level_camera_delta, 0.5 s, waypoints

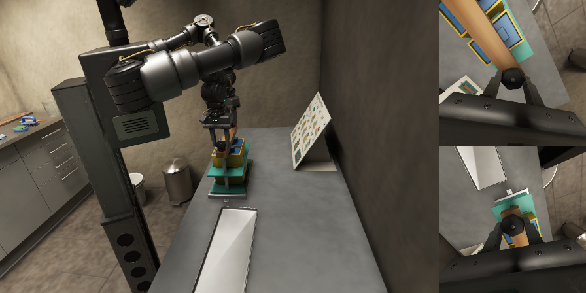R -50 431 904, 0 100 0, -94 0 33, 44. L 2 432 1142, 0 100 0, -51 0 86, 44. Base. Camera 1486, -6 44 90, 99 13 0

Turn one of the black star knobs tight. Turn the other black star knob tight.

R500500499500499500514 L500500499500500500513 B500500500
